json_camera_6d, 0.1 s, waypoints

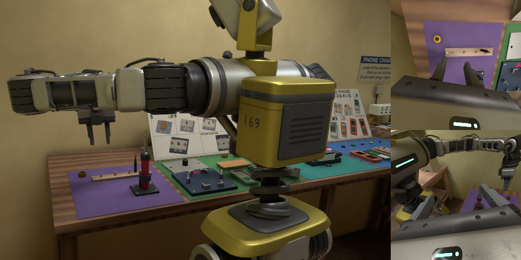R 46 -124 1028, -60 39 -70, -80 -26 54, 110. L -316 34 1080, -3 89 46, 98 -7 20, 40. Base. Camera 452, 5 -97 -24
{"right": {"position": [0.046, -0.124, 1.028], "rotation": [-0.031, -0.886, -0.463, -0.801, -0.255, 0.541], "gripper": 0.110}, "left": {"position": [-0.316, 0.034, 1.080], "rotation": [-0.210, -0.451, 0.867, 0.977, -0.072, 0.200], "gripper": 0.040}, "base": [0.000, 0.000, 0.000]}

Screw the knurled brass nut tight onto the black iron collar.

{"right": {"position": [0.046, -0.123, 1.028], "rotation": [-0.031, -0.886, -0.463, -0.802, -0.254, 0.541], "gripper": 0.110}, "left": {"position": [-0.370, 0.081, 1.114], "rotation": [-0.347, -0.328, 0.878, 0.937, -0.076, 0.342], "gripper": 0.040}, "base": [0.000, 0.000, 0.000]}
